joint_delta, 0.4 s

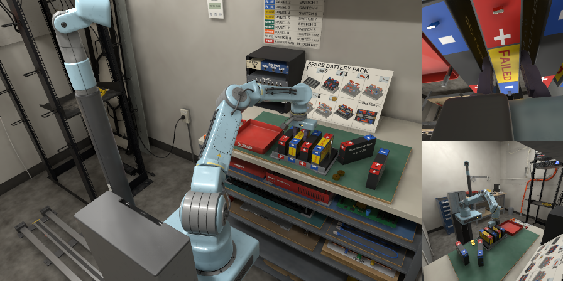R joints -25 64 -56 67 25 88 -53, 706 4 105, -1 0 -100, 0 -100 0, 34. Torso joints 580. Base. Camera -372 -425 836, 64 55 -54, 60 -79 -9

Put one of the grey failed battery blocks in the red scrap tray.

R500463466458445593480491
